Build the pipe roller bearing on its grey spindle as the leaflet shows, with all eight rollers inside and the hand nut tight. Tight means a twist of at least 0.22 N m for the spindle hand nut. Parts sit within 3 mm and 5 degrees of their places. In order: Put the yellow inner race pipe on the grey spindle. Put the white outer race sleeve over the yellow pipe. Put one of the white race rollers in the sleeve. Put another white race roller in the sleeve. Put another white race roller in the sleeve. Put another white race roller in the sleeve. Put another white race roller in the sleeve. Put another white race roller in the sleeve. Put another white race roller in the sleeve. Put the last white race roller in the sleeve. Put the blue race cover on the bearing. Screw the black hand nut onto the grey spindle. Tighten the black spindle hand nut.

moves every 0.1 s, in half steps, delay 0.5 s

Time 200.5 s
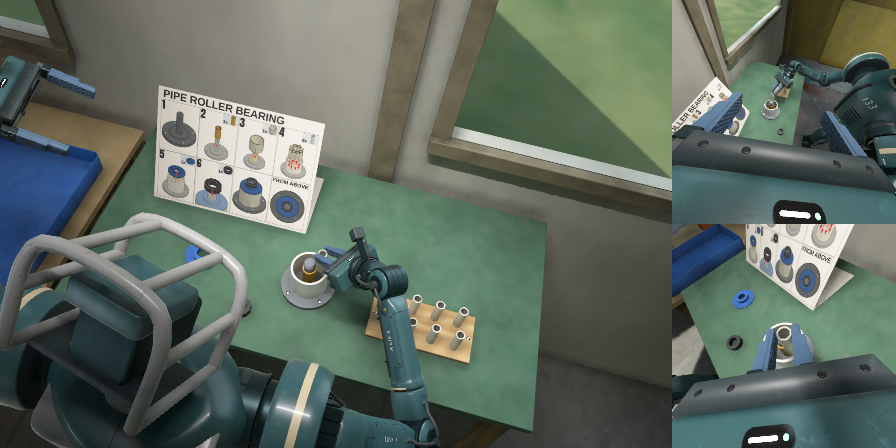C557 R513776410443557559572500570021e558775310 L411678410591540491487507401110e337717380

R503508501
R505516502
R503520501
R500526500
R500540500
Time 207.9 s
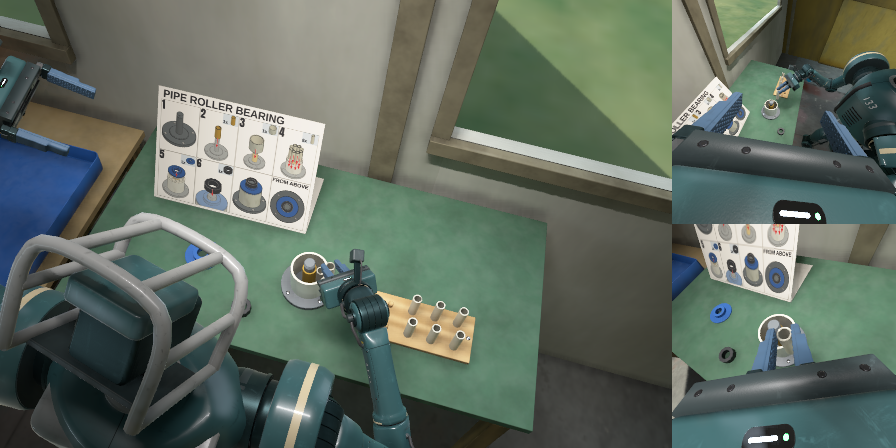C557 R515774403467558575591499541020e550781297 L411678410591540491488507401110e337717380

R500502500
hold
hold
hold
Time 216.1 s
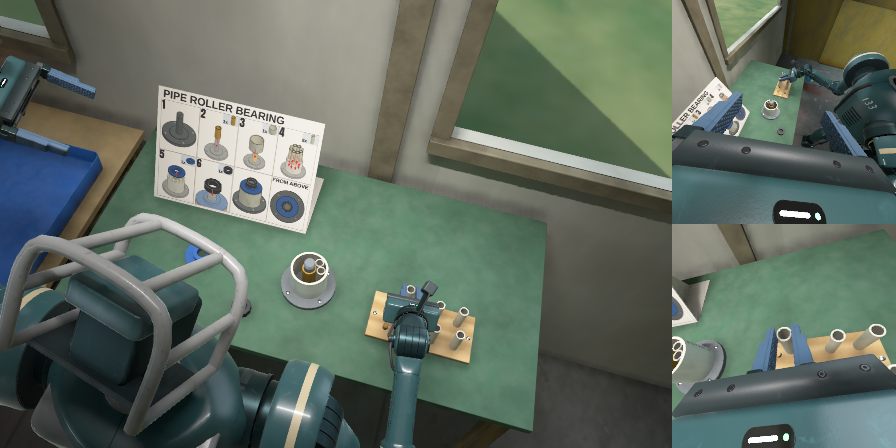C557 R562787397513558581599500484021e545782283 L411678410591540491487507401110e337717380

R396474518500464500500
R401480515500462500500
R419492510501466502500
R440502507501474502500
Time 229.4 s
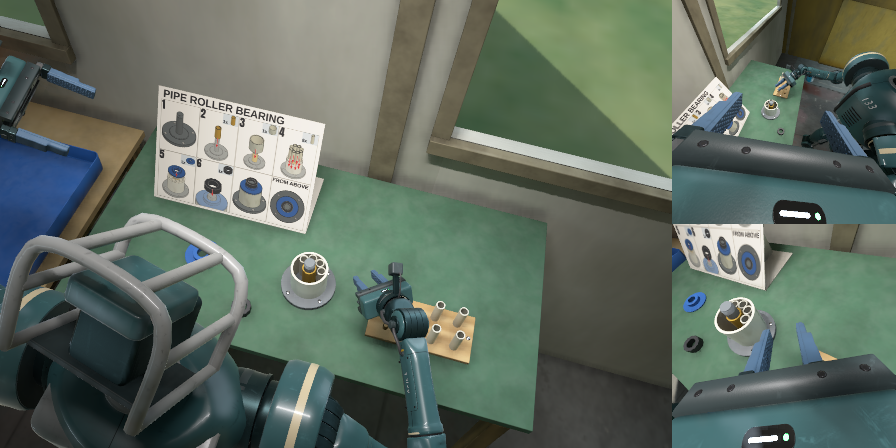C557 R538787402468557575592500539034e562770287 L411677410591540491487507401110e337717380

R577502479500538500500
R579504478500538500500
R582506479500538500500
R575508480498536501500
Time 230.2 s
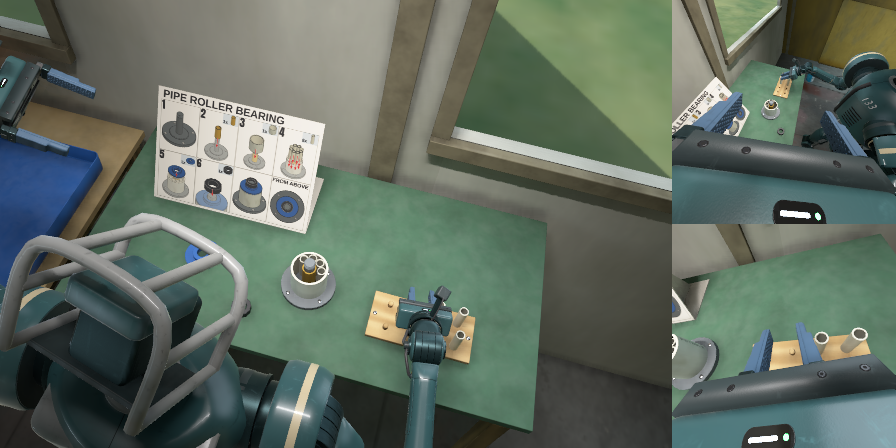C557 R572788393516557581598500481034e552775277 L411678410591540491487507401110e337717380

hold
hold
R500502500
hold
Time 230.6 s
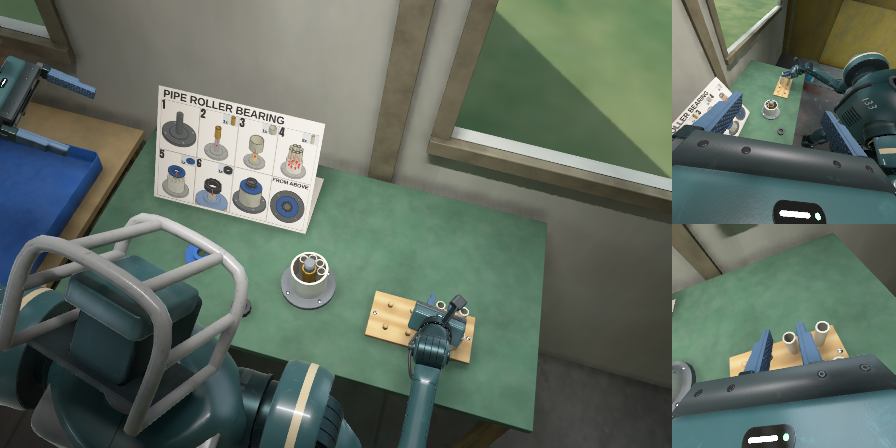C557 R582790390531557576593500462034e547779279 L411678410591540491488507401110e337717380

hold
hold
R500512504
R502526508
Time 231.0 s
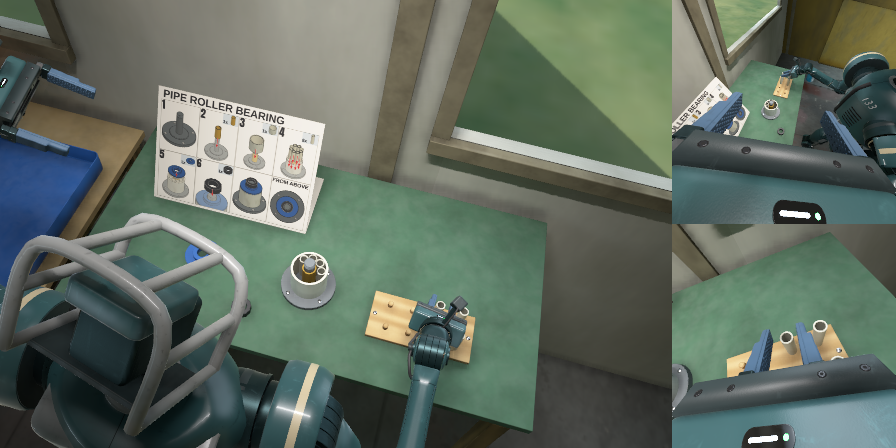C557 R583791390531557576592500462034e546780279 L411678410591540491487507401110e337717380

R504530507
R503526505
hold
R500504500
hold
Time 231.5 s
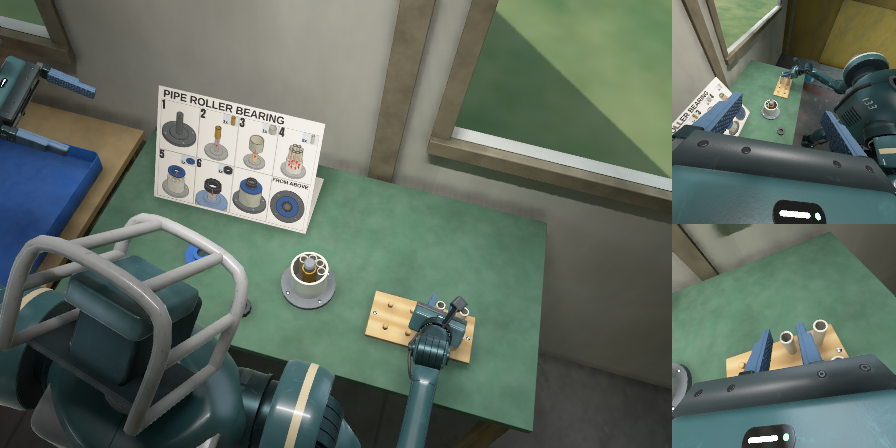C557 R583792391531557576592500462034e546780279 L411677410591540491487507401110e337717380

R500500500500500500481
hold
hold
hold
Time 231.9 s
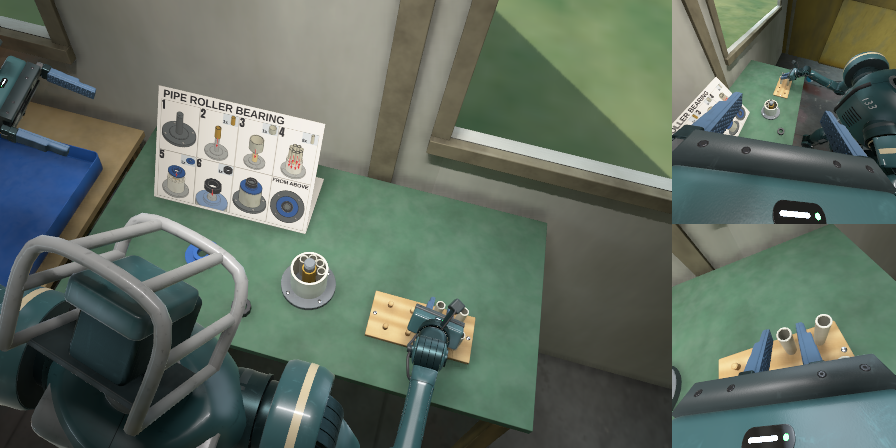C557 R584797392531557576592500462034e544781280 L411678410591540491487507401110e337717380

hold
R500500500500500500493
R500500500500500500504
hold
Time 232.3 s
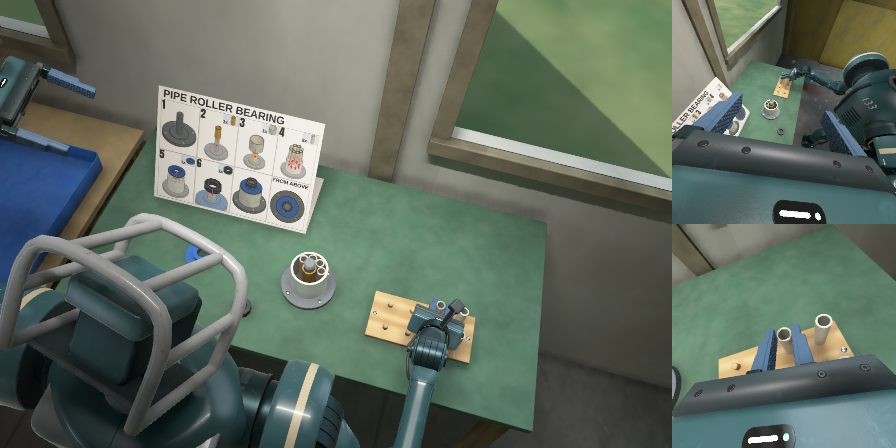C557 R584797392531557576592500462021e544781280 L411678410591540491487507401110e337717380

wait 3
R498474501
R491450500500498500500
R456446508500490500500
R420456516500482500500
R397466519500478500500
R392474520500476500500
R390476519500474500500
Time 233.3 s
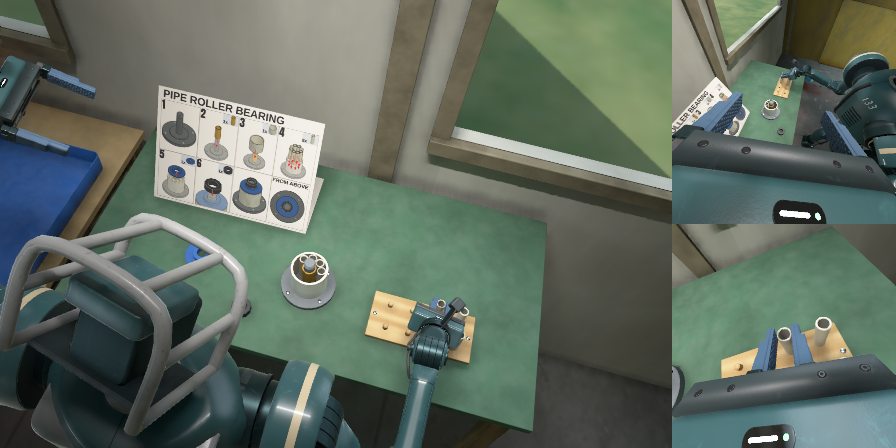C557 R583794392531557576593500462020e545781280 L411678410591540491487507401110e337717380

R390476519500474500500
R390478519500476500500
R392478520500476500500
R390476519500474500500
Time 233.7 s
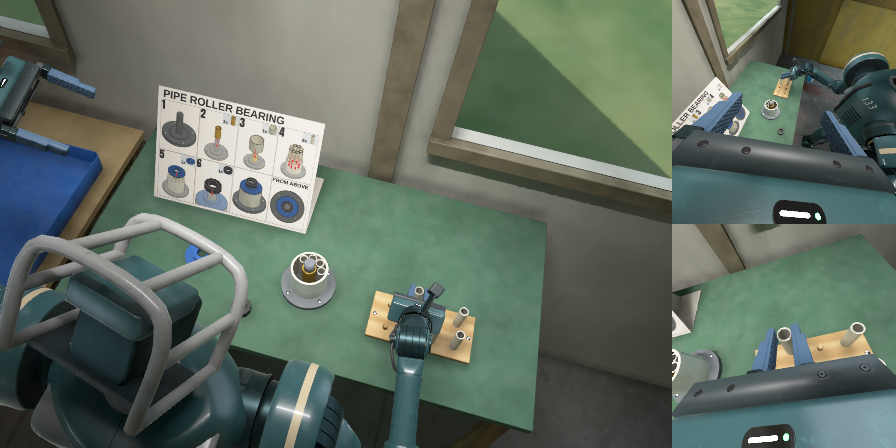C557 R566785395521557579597500474020e546781282 L411678410591540491487507401110e337717380

R389476517500476500500
R391478518500476500500
R391482518499476503500
R406492515501478502500
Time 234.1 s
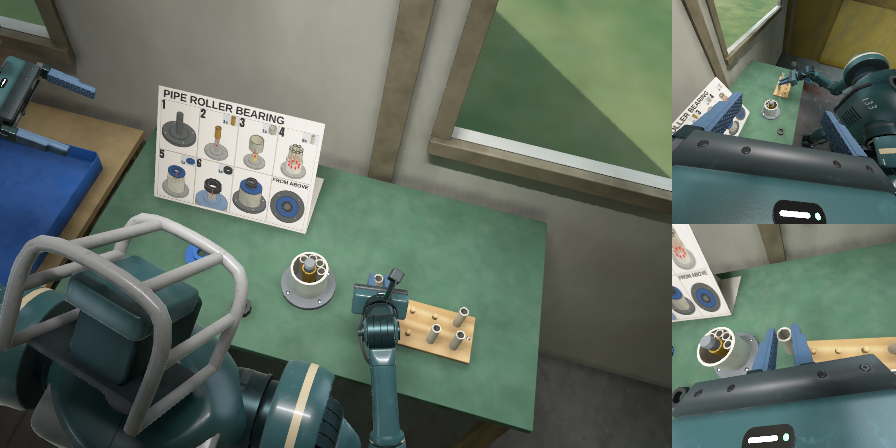C557 R542780399507557582600499492020e545783287 L411678410591540491487507401110e337717380

R424502511500482500500
R455508509500488500500
R481510503
R496508500
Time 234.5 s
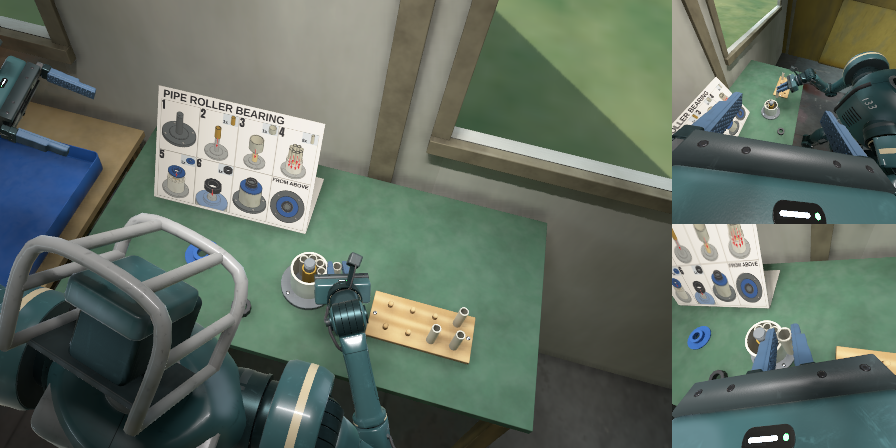C557 R518775403492557581599499510020e542786298 L411678410591540491488507401110e337717380

R500504500
R500502500
R500502500
hold
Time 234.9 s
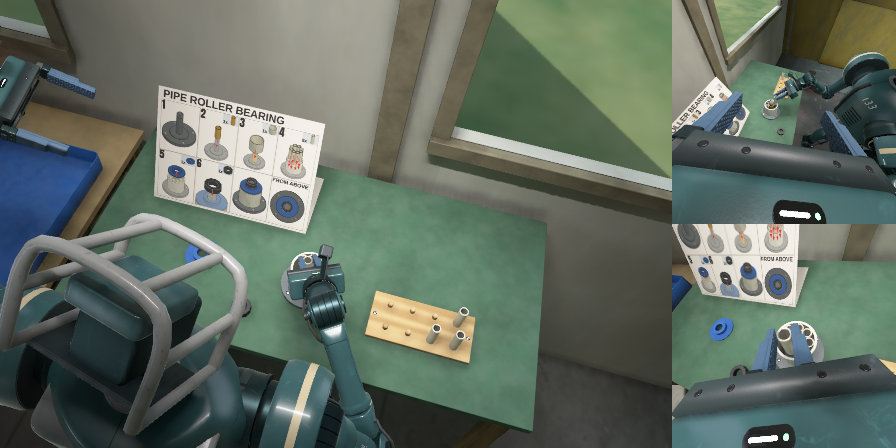C557 R505775406483557580598499521020e538788306 L411678410591540491487507401110e337717380

hold
R500508500
R499518498
R499522498
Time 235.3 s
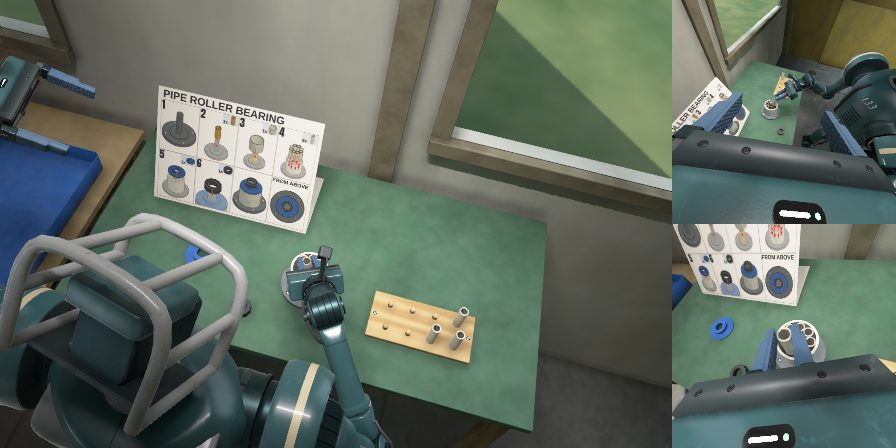C557 R504776406483557580598500521020e537788305 L411678410591540491487507401110e337717380

R500526500
R501540502
R501552502
R500554500
R500546500e484504475
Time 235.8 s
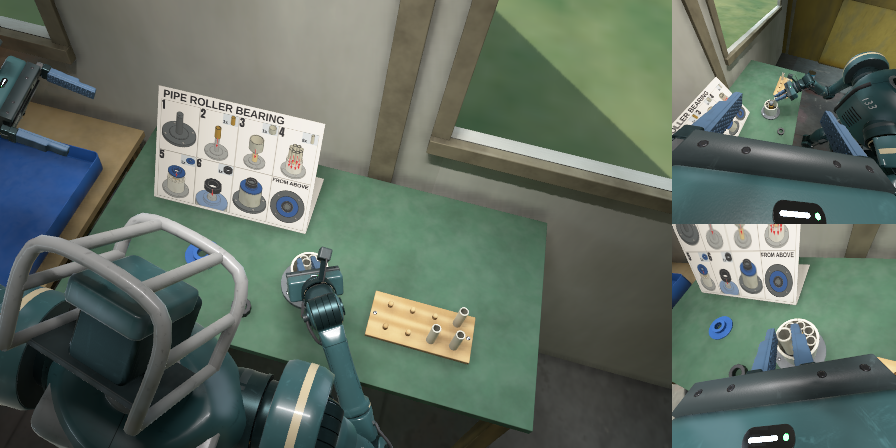C557 R504778406483557580598500521020e537788303 L411678410591540491487507401110e337717380

R502526499e484504484
hold
R500500500
hold
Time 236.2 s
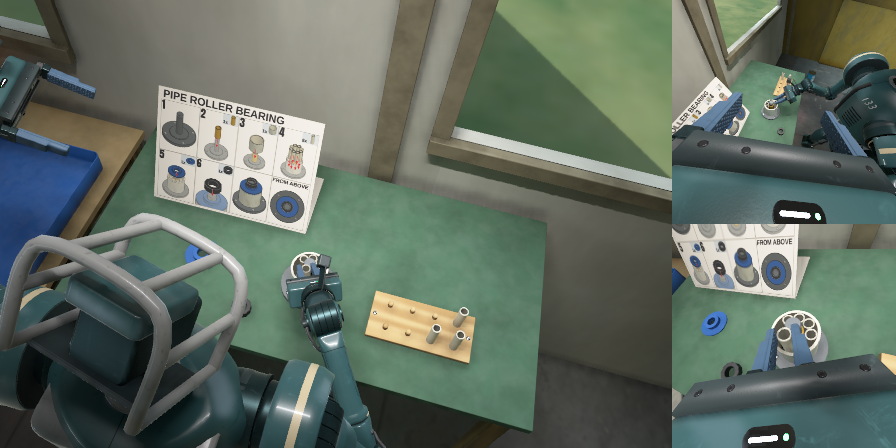C557 R504787406483557580598500522020e536788298 L411678410591540491488507401110e337717380

R500500500500500500510
R500500500500500500508
hold
hold
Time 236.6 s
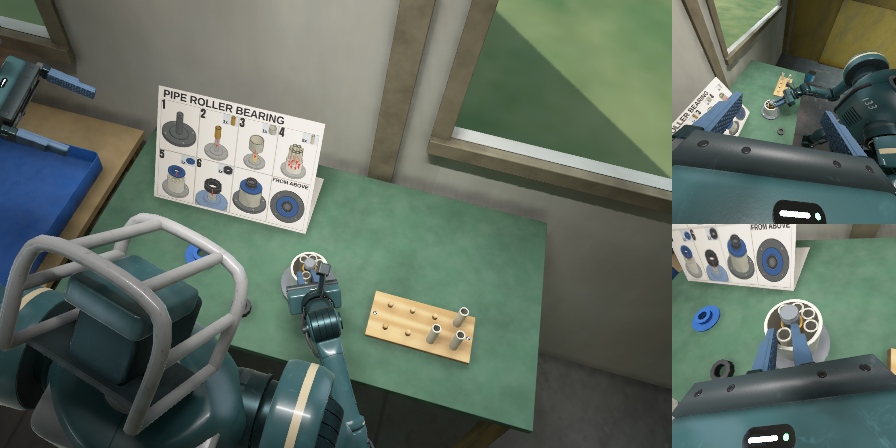C557 R504793406483557580598500522020e534789295 L411678410591540491487507401110e337717380

R501496497
R505482484
R518468470500502500506
R550472462500510500500
R583484460500520500500
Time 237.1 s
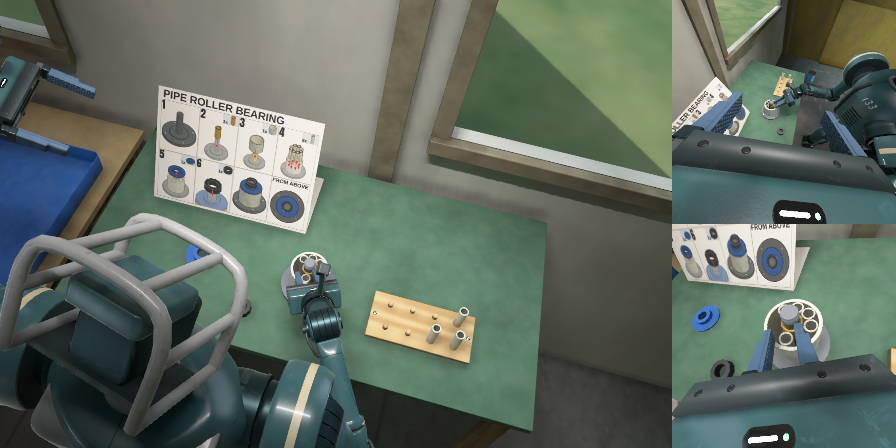C557 R504793406483557580598500522028e534789295 L411678410591540491487507401110e337717380

R600494462500526500500
R604500466500528500500
R607502467500528500500
R609502466500528500500
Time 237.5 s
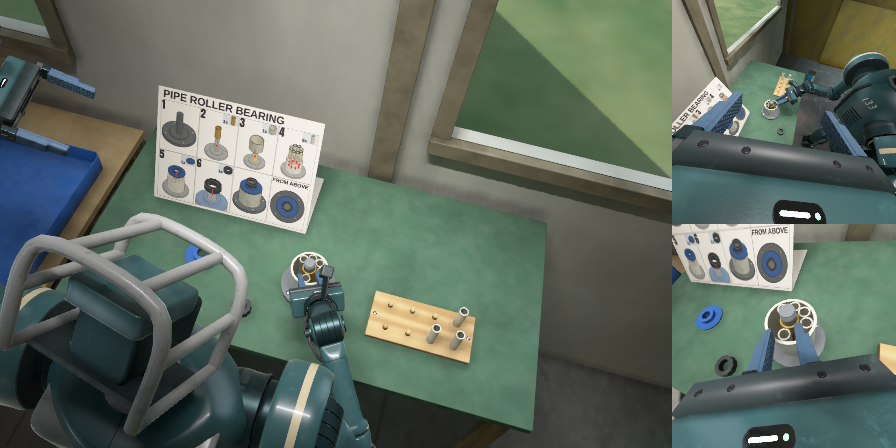C557 R506789402483557580598500521029e536788293 L411678410591540491487507401110e337717380

R606502465500528500500
R606504465500528500500
R606502465499528498500e502482467
R608502464499528498500e504484473
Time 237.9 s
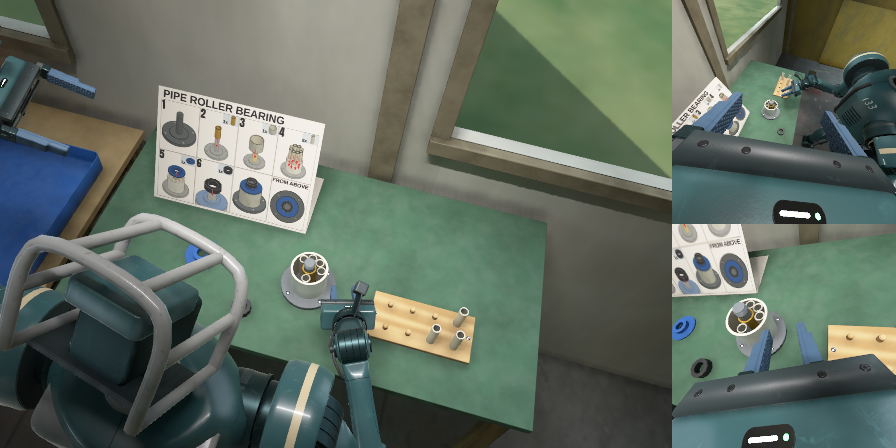C557 R529787393499557582600500501034e540784280 L411678410591540491487507401110e337717380

R605504463500526500500e503486476
R600508466500524500500e501488481
R579510473500522500500e495496491
R553512480500518500500
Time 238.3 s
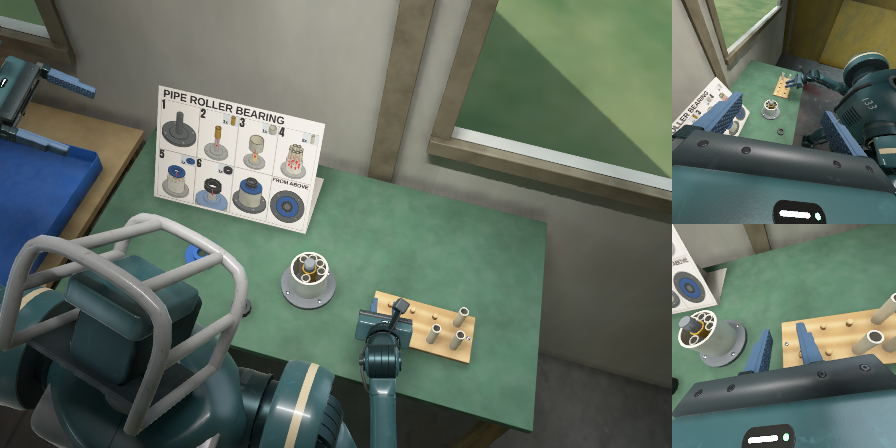C557 R552788385515557580598500481034e541779270 L411678410591540491487507401110e337717380

R528512489
R510510497499504498500
R503506501
hold
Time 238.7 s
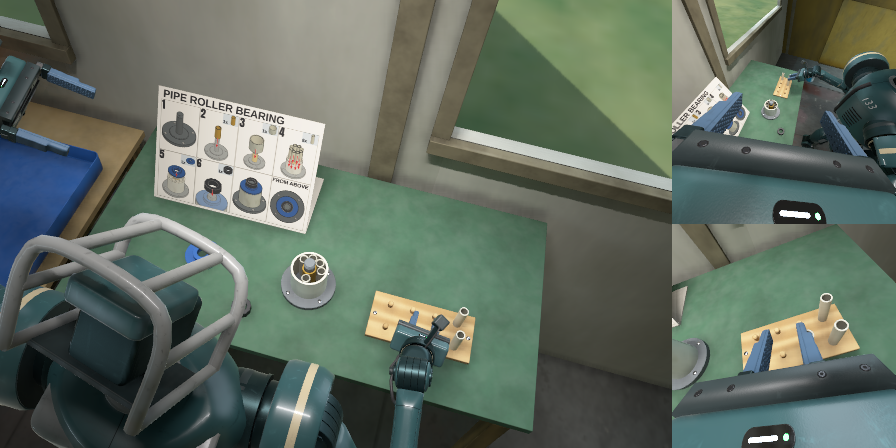C557 R574789378530558576593500463034e542775265 L411677410591540491488507401110e337717380

hold
hold
R501514502
R503528505
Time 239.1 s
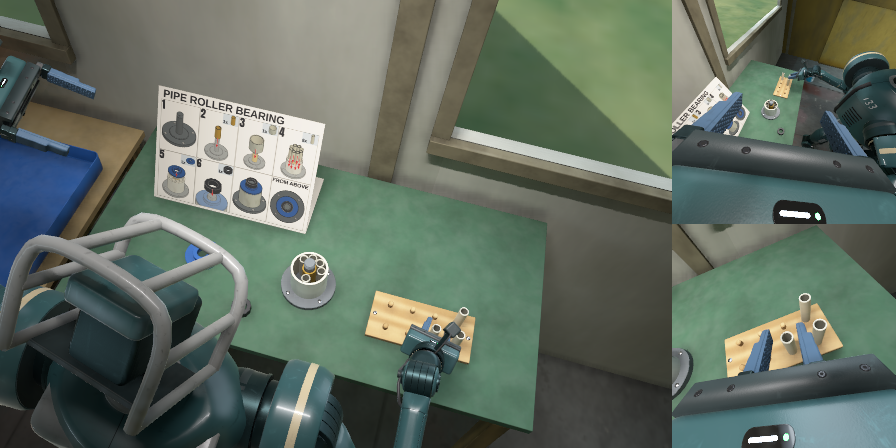C557 R579791376535558574590500457034e540776264 L411678410591540491487507401110e337717380

R504530507
R501524506
R500514504
hold
hold
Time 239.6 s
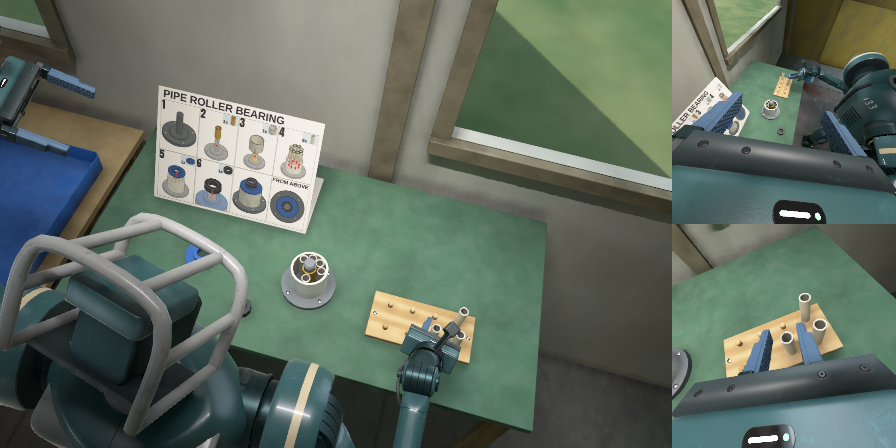C557 R579792376535558574590500457034e540776265 L411678410591540491488507401110e337717380

R501500497500500500480
hold
R500500500
hold
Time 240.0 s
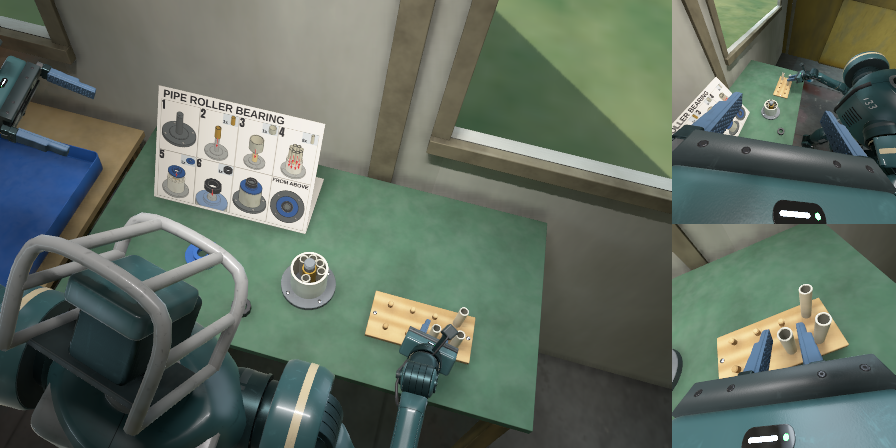C557 R580797377535558574590500457034e538778266 L411678410591540491488507401110e337717380

hold
hold
R500500500500500500493
R500500500500500500504
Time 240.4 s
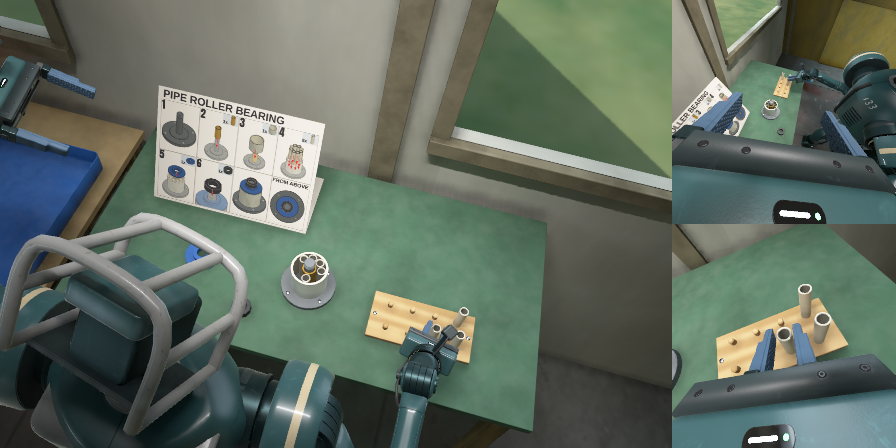C557 R580798377535558574590500457021e538778266 L411678410591540491487507401110e337717380

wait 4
R500478500
R494454501500498500500
R468448513500488500500
R440456528500476500500e537482505
R422466536500468500500e540482510
R414474538500464500500e538484516
R409476538501464502500e536488524
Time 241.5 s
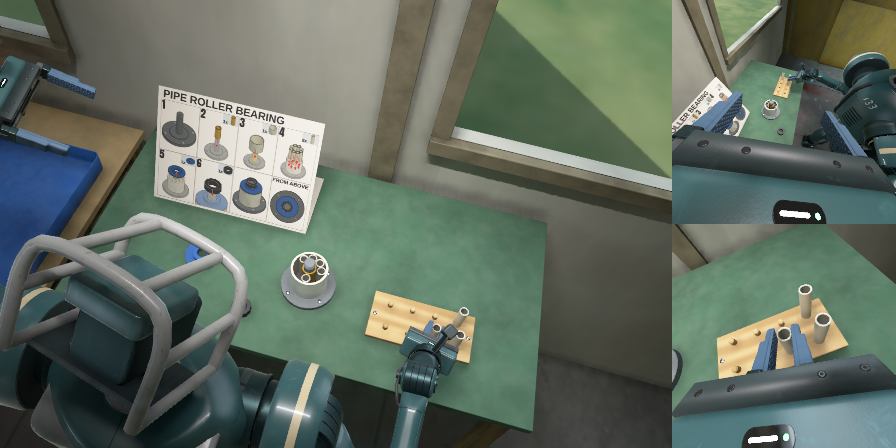C557 R580796377535558574590500457020e539778266 L411678410591540491487507401110e337717380

R409478538501464502500e537488530
R409478538500464500500e539490538
R408478536500464500500
R410478535500464500500
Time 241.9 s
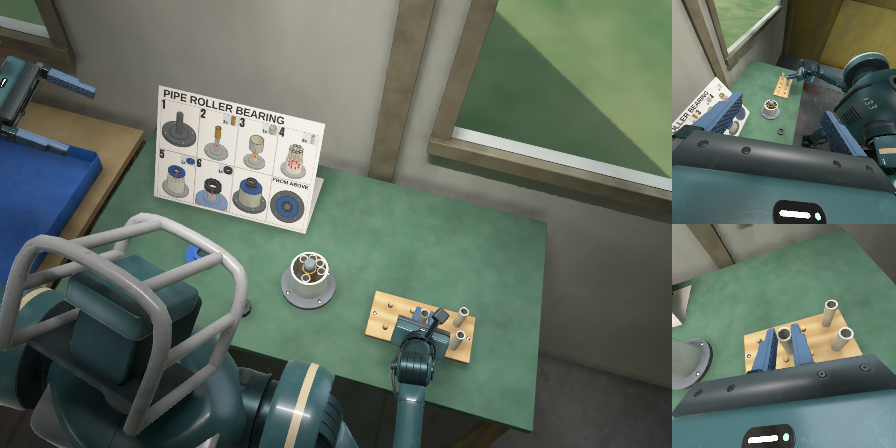C557 R569786382524558578596499471020e546775267 L411678410591540491487507401110e337717380

R410478535500464500500
R406478537500464500500
R406478537501466502500
R413484533501466502500
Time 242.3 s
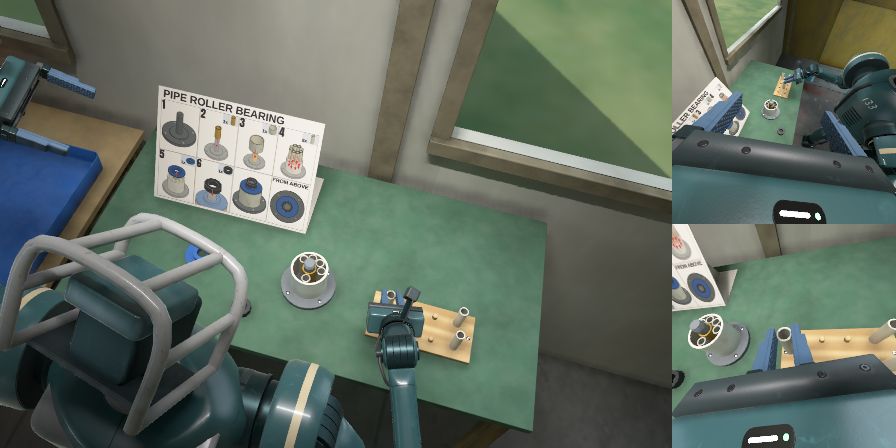C557 R549781390502558582600500497020e553772274 L411678410591540491488507401110e337717380

R422490528500466500500
R437498523500472500500
R454504516501480502500
R475508509501490502500
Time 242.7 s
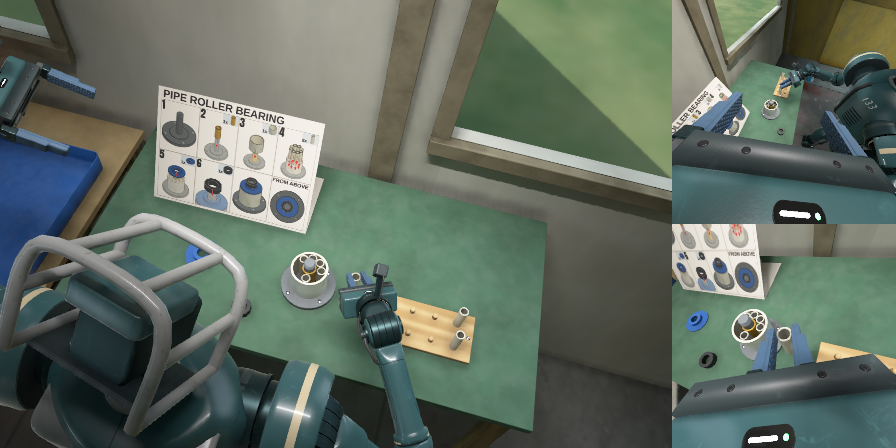C557 R529777398481558579597499524020e559772288 L411678410591540491488507401110e337717380

R490510503
R498508501
hold
hold
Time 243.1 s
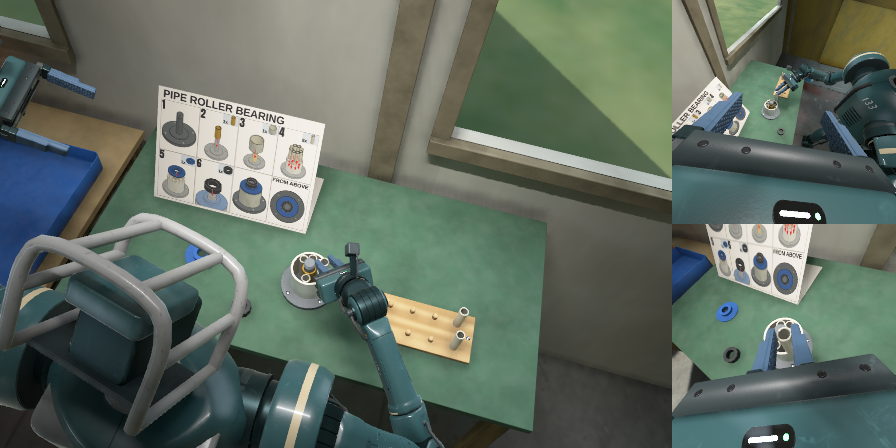C557 R513775405463558573589500546020e560773302 L411678410591540491488507401110e337717380

hold
R500500500
hold
hold
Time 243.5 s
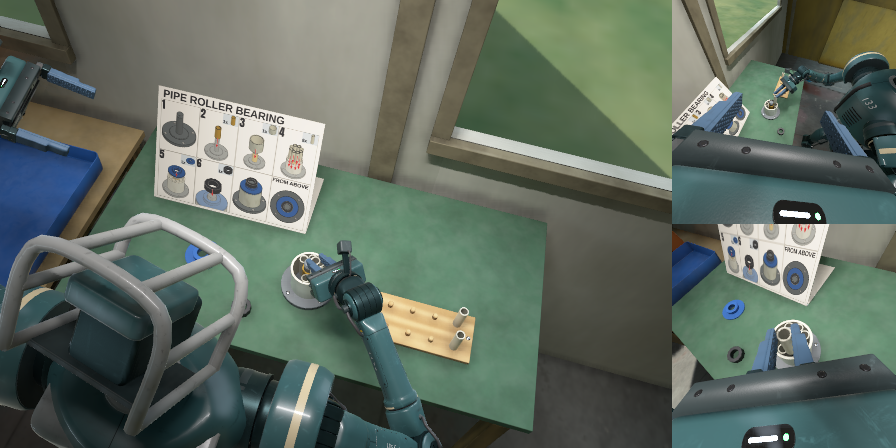C557 R509777406459557571587500550020e559774303 L411677410591540491487507401110e337717380

R503508501
R503518501499500498500
R502522499
R500526500
R500540500
R500552500
R500554500
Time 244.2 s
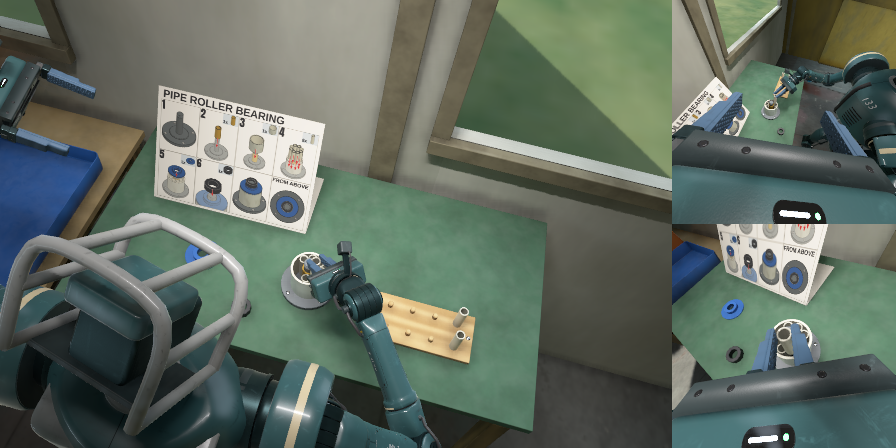C557 R510778406459557571587500549020e559774303 L411678410591540491487507401110e337717380

R500546500500502500500
R495526498500510500500
R488508495500518500500
R484500495500526500500
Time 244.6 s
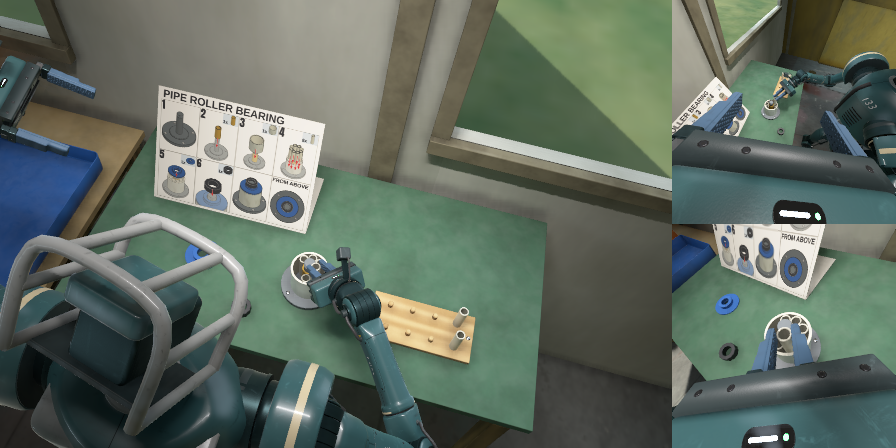C557 R510785406460558571587500550020e557775301 L411678410591540491488507401110e337717380

R483500498500528500500
R482500501500528500500
R486500503500524500500
R492500502500514500500
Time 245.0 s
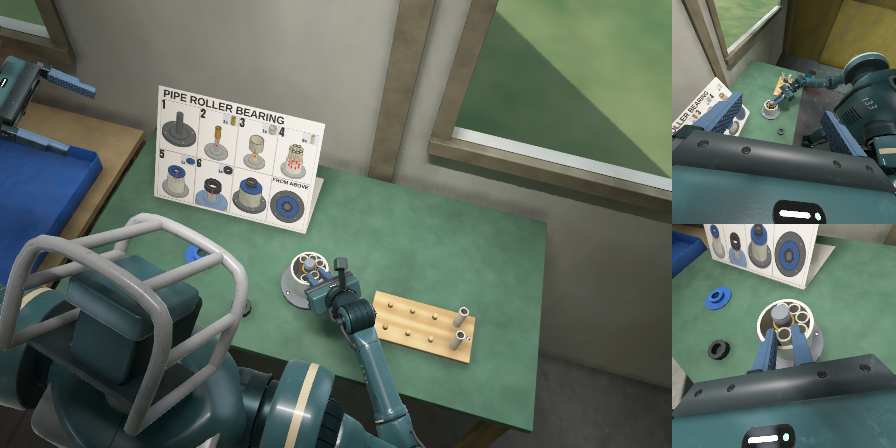C557 R509793406463558573589500545020e554778297 L411678410591540491487507401110e337717380

hold
hold
hold
R500500500500500500510
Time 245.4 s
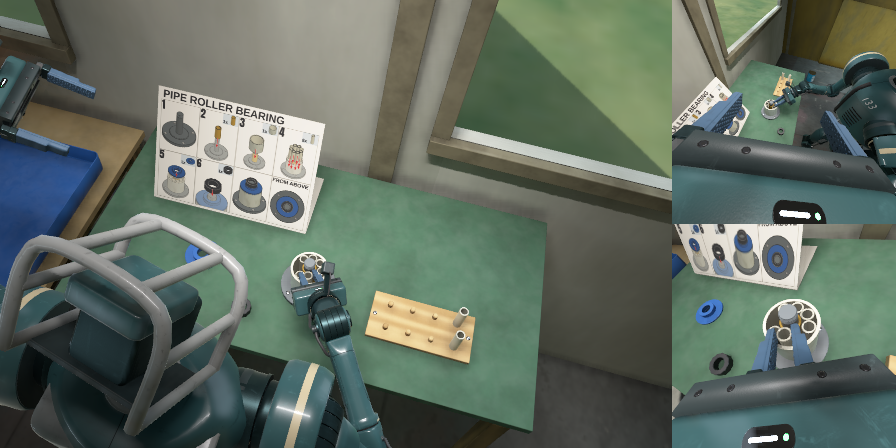C557 R505793405478558579596499527020e541786295 L411678410591540491487507401110e337717380

R500500500500500500508
hold
hold
R501496497
R508482485
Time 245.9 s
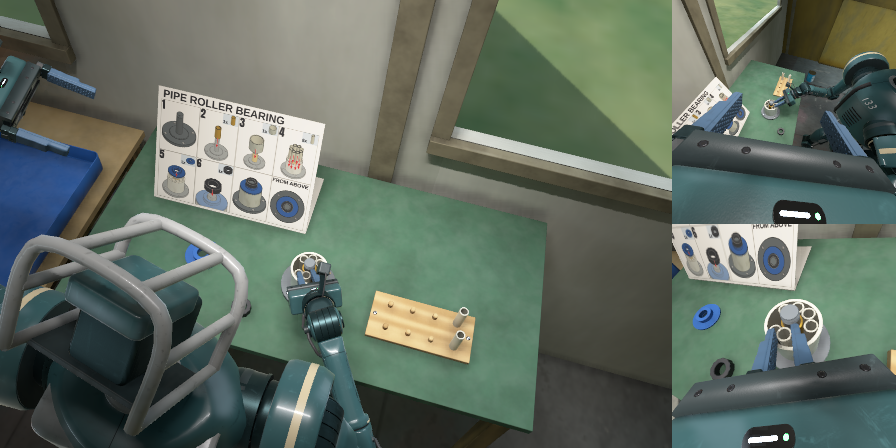C557 R504793406481558580597499523020e537788295 L411677410591540491487507401110e337717380

R521468471500502500506
R554472469500510500500
R589484475500520500500
R606494481500524500500
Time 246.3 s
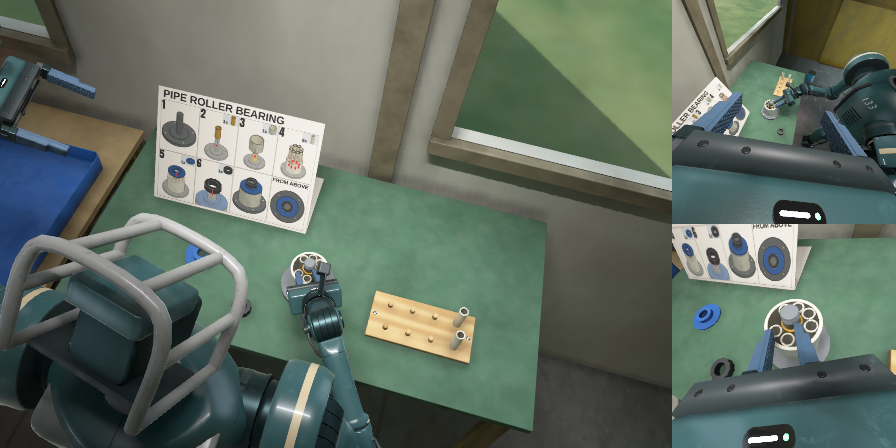C557 R504793406481558580597499523028e537788295 L411678410591540491487507401110e337717380

R610500486500526500500
R612502485500526500500
R612502485500526500500
R614502484500526500500
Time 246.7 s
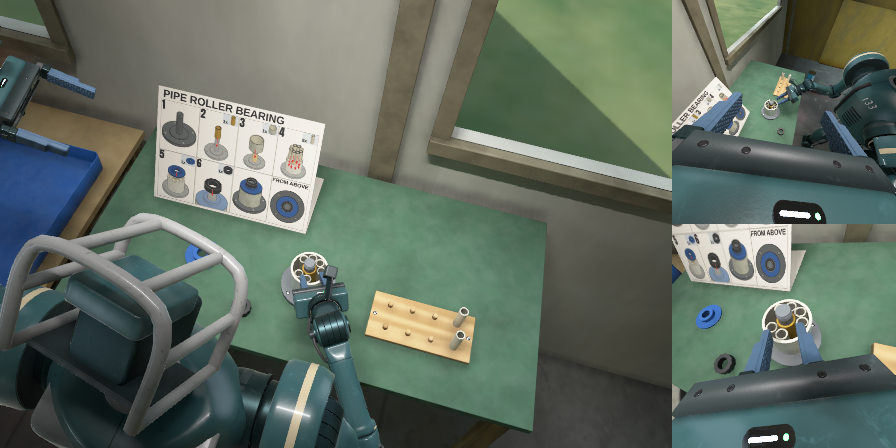C557 R510788401484558580598499520034e541786291 L411678410591540491487507401110e337717380

R612502485500526500500
R611504483500526500500e510486481
R611502483502528499500e511488487
R611502483500528500500e510490493
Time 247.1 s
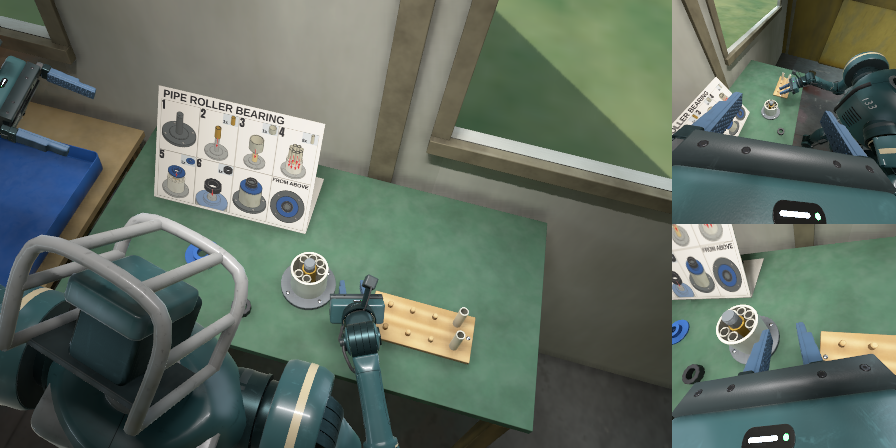C557 R534787397499558582600500501034e546781282 L411678410591540491487507401110e337717380

R611502483500526500500
R611502483500524500500
R607506483500522500500
R584508487500520500500
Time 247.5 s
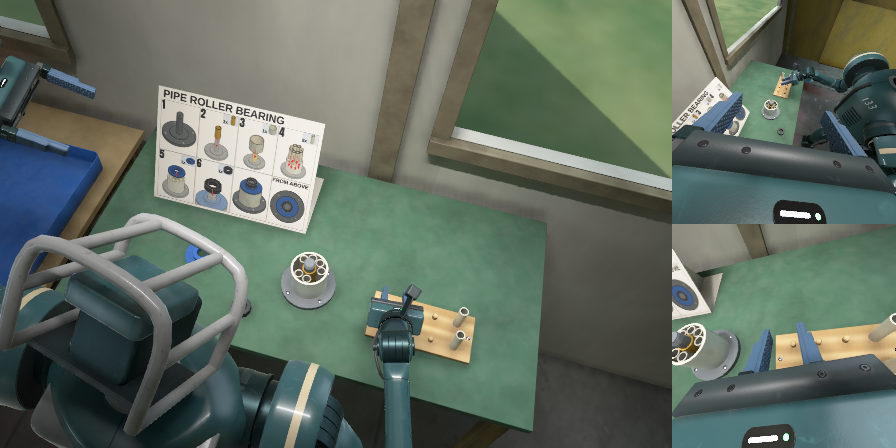C557 R558788393514558580598500482034e548777277 L411678410591540491488507401110e337717380

R559512491499516498500
R531512495499510498500
R512510498
R502506499
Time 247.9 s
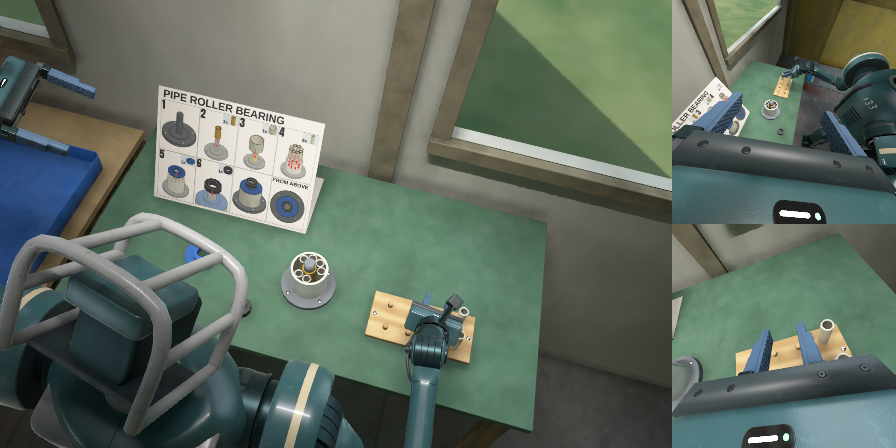C557 R582788389529558576593500464034e551775276 L411678410591540491488507401110e337717380

hold
hold
hold
R500514504
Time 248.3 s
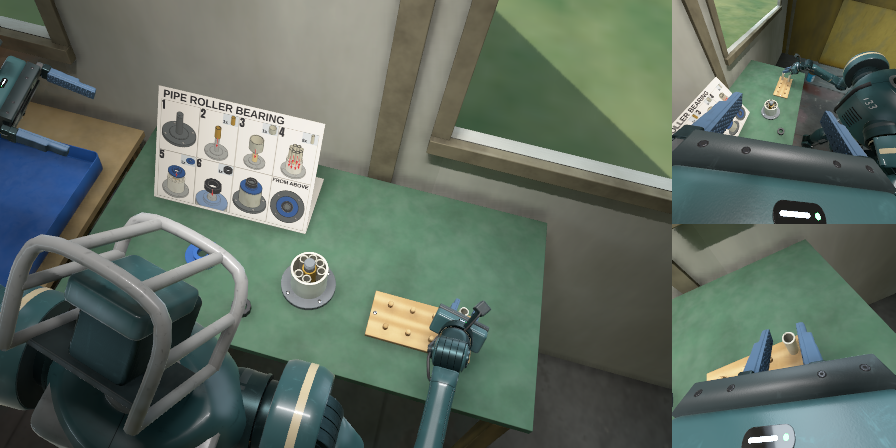C557 R596791387538558572589500453034e552775278 L411678410591540491488507401110e337717380

R501528506
R503532505
R503524505
R502514504
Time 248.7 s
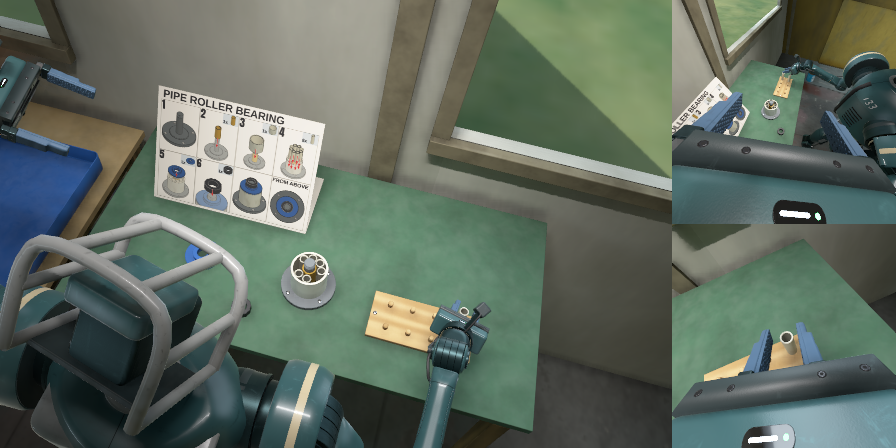C557 R596791387539558572588500453034e551776278 L411678410591540491488507401110e337717380

hold
hold
R499500498500500500480
hold
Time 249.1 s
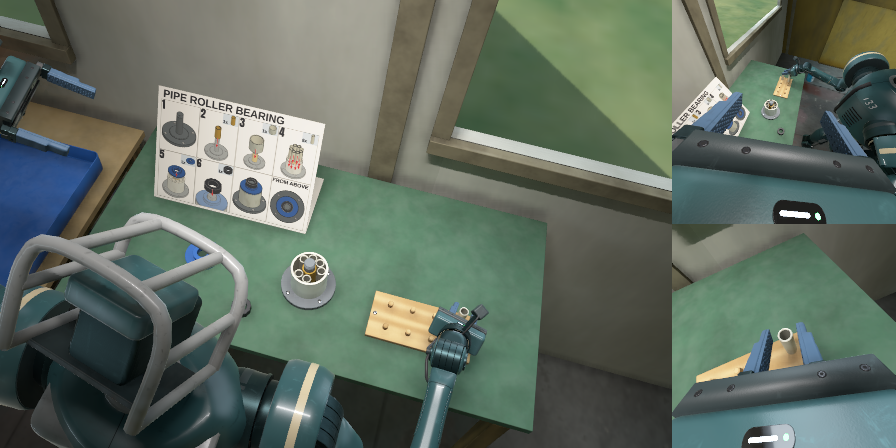C557 R597797388539558572588500453034e550777278 L411678410591540491487507401110e337717380

R500500500
hold
hold
hold
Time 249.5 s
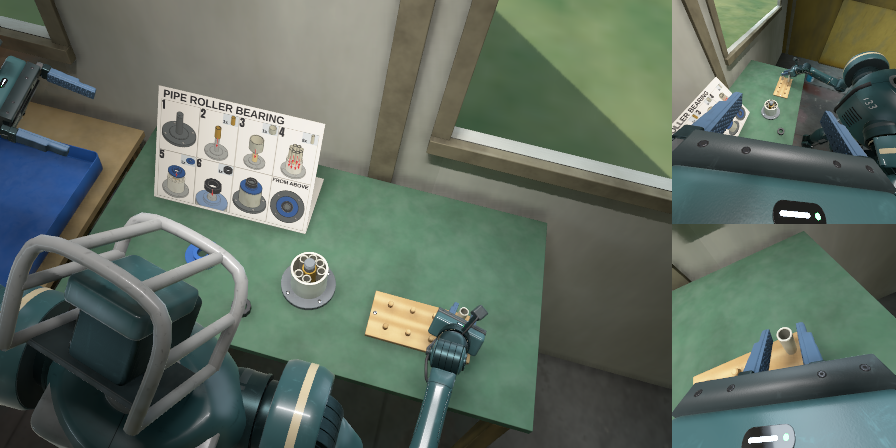C557 R597798388538558572588500453034e549777279 L411678410591540491487507401110e337717380

R498476501500500500493
R492452502500498500504
R459448508500488500500e521482493
R425456518500474500500
R403468523500466500500
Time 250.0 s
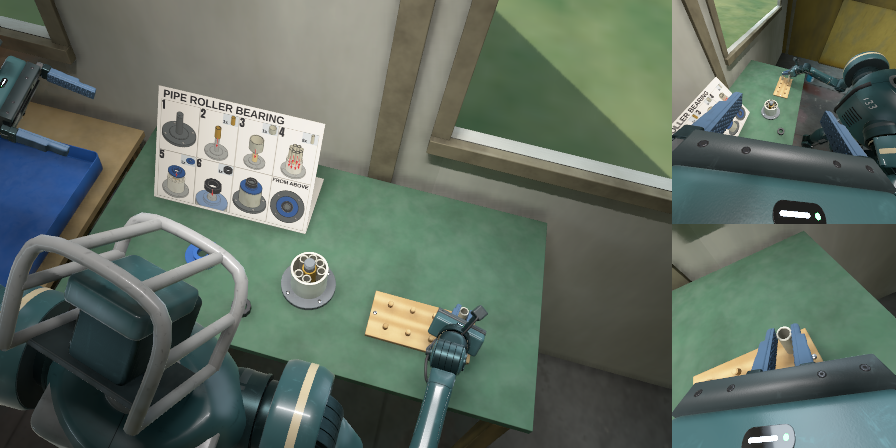C557 R597798388538557572588500453020e549777279 L411678410591540491487507401110e337717380

R393476524500464500500
R390480523500464500500
R390478523500462500500
R390478523500462500500
